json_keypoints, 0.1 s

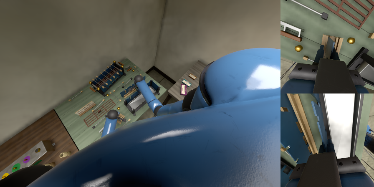R 477 -193 77, 0 1 -100, -96 -28 0, 7. L 338 111 64, 17 12 -98, 59 -81 0, 24. Base. Camera 86 -26 930, 39 -18 -90, -42 -91 0
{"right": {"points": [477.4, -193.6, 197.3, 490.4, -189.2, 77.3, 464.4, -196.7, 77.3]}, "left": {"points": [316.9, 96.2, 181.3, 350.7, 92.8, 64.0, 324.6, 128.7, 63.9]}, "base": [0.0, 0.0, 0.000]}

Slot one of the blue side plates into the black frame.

{"right": {"points": [476.6, -193.2, 197.0, 496.8, -186.7, 77.0, 456.4, -198.4, 77.0]}, "left": {"points": [316.8, 96.3, 181.8, 343.6, 102.5, 64.5, 331.5, 119.0, 64.4]}, "base": [0.1, 0.1, 0.000]}
